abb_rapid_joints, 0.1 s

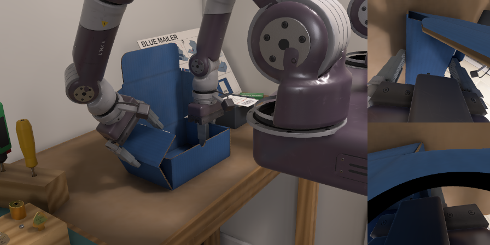R joints -8 46 31 86 0 18 11, 451 -136 869, 0 0 -100, -5 -100 0, 13. L joints 6 32 52 66 53 51 -50, 461 89 951, -4 -63 -78, -3 -78 63, 94. Torso joints 801. Base. Camera -138 663 1300, 60 -72 -35, -78 -63 -5
T_ROB_R: MoveAbsJ [-7.8,45.6,30.5,85.8,-0.1,18.1,10.5], vmax, fine, tool0;
T_ROB_R: g_MoveTo 13.0;
T_ROB_L: MoveAbsJ [5.6,31.5,52.1,66.4,52.6,51.3,-50.1], vmax, fine, tool0;
T_ROB_L: g_MoveTo 94.0;
Set_torso [801.3];
Set_base [0.0,0.0,0.0];

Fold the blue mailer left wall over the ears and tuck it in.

T_ROB_R: MoveAbsJ [-7.8,45.6,30.5,85.8,-0.1,18.1,10.6], vmax, fine, tool0;
T_ROB_R: g_MoveTo 0.0;
T_ROB_L: MoveAbsJ [4.9,31.8,52.4,66.0,56.2,54.2,-51.6], vmax, fine, tool0;
T_ROB_L: g_MoveTo 84.0;
Set_base [0.0,0.2,0.0];
